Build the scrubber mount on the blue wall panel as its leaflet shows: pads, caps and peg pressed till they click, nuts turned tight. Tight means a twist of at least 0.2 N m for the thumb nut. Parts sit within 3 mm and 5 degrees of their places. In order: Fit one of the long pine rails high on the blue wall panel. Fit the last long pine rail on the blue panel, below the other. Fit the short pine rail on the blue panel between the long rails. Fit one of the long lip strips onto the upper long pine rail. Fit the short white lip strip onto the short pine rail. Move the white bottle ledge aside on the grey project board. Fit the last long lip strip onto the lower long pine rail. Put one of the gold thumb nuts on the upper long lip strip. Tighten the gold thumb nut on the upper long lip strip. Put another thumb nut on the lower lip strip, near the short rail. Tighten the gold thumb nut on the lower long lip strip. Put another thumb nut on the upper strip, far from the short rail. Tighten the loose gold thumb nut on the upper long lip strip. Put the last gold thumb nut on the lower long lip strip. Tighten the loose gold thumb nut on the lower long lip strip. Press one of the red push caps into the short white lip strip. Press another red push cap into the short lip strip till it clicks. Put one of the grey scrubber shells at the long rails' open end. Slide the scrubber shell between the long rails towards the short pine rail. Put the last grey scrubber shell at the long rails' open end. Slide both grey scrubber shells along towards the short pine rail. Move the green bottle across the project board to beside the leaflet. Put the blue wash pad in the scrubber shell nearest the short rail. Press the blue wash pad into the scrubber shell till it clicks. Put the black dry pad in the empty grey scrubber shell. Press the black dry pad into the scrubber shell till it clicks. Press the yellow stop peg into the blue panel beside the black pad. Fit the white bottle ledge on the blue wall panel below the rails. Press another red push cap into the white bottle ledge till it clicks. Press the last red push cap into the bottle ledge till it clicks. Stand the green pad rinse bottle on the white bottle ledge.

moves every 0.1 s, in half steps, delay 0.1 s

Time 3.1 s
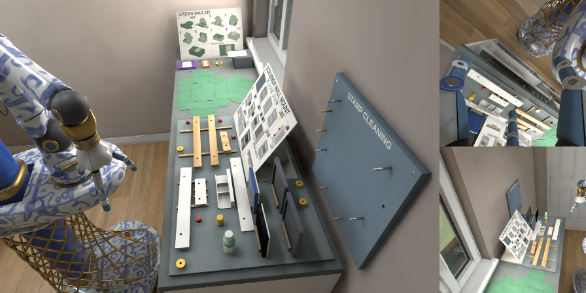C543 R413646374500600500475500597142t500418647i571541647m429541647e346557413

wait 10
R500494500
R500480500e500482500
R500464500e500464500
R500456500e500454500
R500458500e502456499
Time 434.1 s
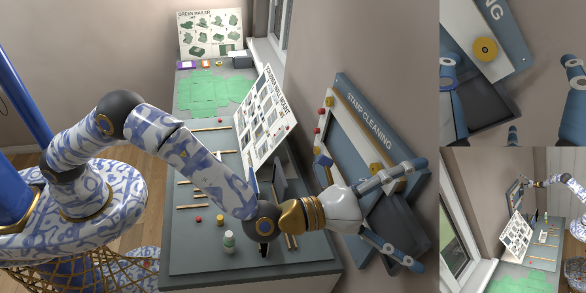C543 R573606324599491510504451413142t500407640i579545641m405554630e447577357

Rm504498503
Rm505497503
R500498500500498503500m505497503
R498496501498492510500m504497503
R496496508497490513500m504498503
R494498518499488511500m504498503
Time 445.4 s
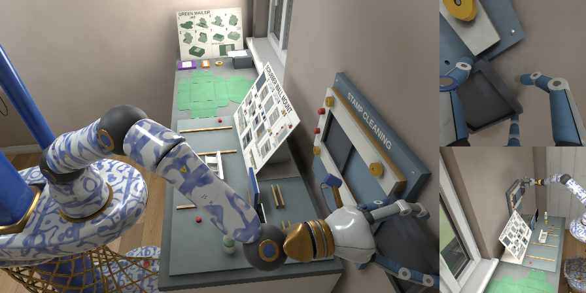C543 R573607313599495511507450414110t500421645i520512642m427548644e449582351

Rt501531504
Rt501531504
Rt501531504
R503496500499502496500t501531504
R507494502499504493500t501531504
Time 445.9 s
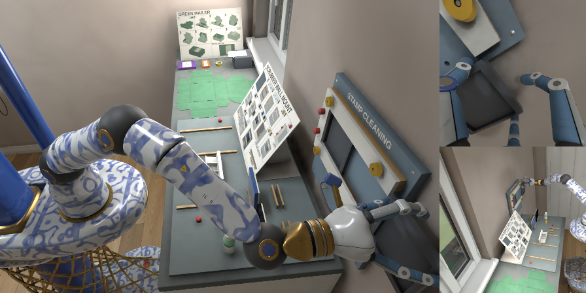C543 R573607313599494511506450413110t500421645i520512642m427548644e449582351

R508496504t501531504
R507498505t501531504
R504498505t501531504
R502498506t501531504
R502498509t501531504
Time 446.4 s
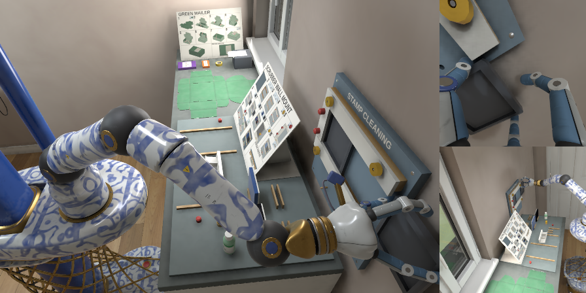C543 R575606314599492509504450413110t500421645i520512642m427547644e450583351

R500500510t501531504
R500500513t501531504
R500500513t501531504
Rt501531504
Rt501531504
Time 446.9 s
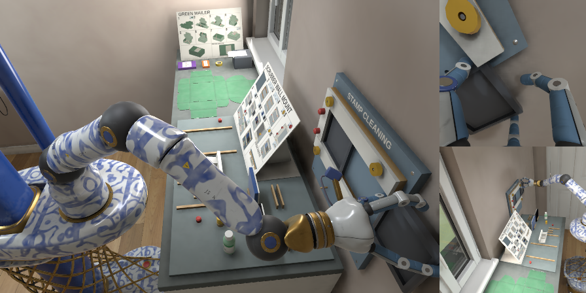C543 R575606316599492509504450413110t500421645i520512642m427547644e449581353

Rt501531504
Rt501531504
R501498502t501531504
R499498508t501531504
R498498517t501531504
R498498525500502503500t501531504
R497498528t501531504
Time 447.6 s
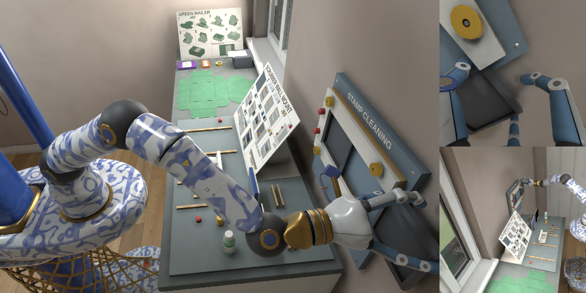C543 R575606319599492509504450414111t500421645i520512642m427547644e448579355

R496498529500500500500t501531504
R498500525t501531504
R497500515t501531504
Rt501531504
Rt501531504
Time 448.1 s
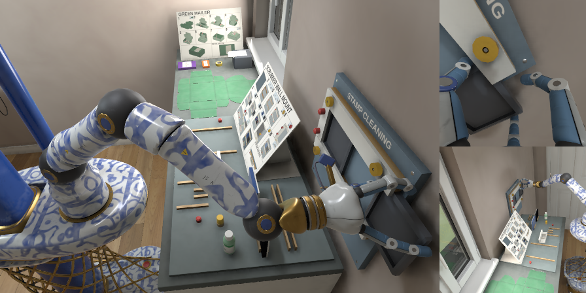C543 R574606325599492509504450414111t500421645i520512642m427547644e448577357

Rt501531504
Rt501531504
Rt501531504
R499498498t501531504
Rt501531504
Rt501531504
Rt501531504
Rt501531504
Rt501531504
Rt501516503m516482507
Rt500499500m500500501
Ri501501500m499500500
Rt500499500i502501500m499500499
Rt500499500i503502500m500500499
Rt500498500m499500499
Rt500498500i514508502m493501495
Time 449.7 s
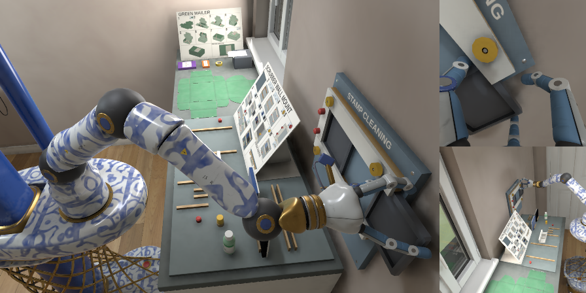C543 R574606324599492509504450414116t500417645i522513642m424549642e447577357

Rt500497501i524514504m488503490
Rt500494498i533519504m482506485
Rt500491495i536520502m482507485
Rt500491493i533519496m489505492
Rt500495496i524514493m493504494
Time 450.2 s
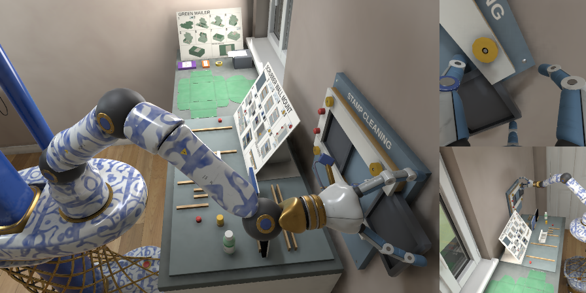C543 R574606324599492509504450414142t500409642i560535648m409552632e447577357

Rt500500499i514508494m497502497
Rt500503502
Rm499501499
Rm501500500
Rm502499502
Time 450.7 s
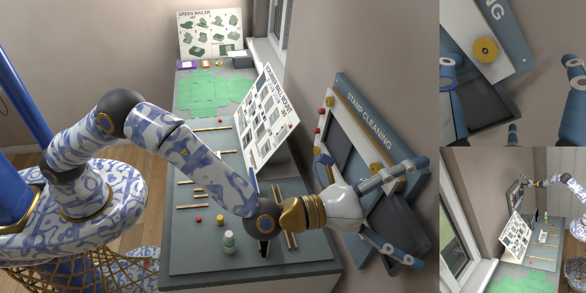C543 R574606324599492509504450414142t500409641i579545641m408554631e447577357

Rm503498502
Rm503498502
Rm504497503
Rm504497503
Rm504497503
Rm505498503
Rm504498503
Rm504498503
Rm502499502
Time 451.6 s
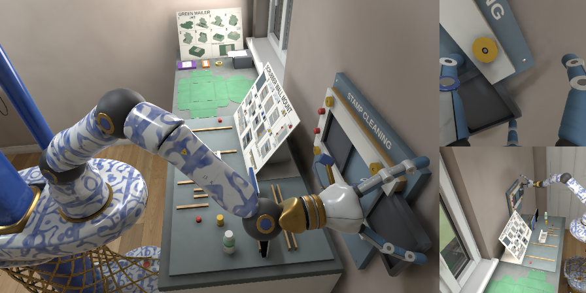C543 R574606324599492509504450414142t500409641i579545641m416549637e447577357

hold
Rm501499501
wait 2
Rm501499501
hold
R499498498500498503500
